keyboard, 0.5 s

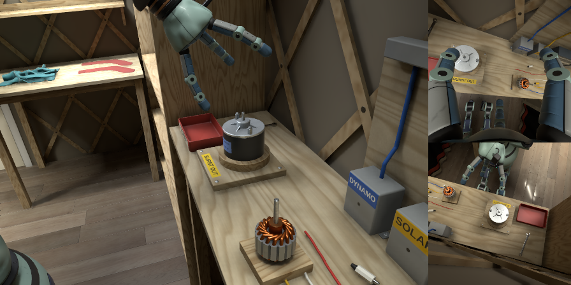R 21 171 583, 64 77 2, 2 1 -100, 142, tips 0 -82 147, 71 41 147, -71 41 147. Base. Camera 442, -3 48 88, 100 6 0

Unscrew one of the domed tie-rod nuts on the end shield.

> a11 f26 w21 i5 q3 j2 x19 thumb 0 12 0 index -10 -6 0 middle 10 -6 0
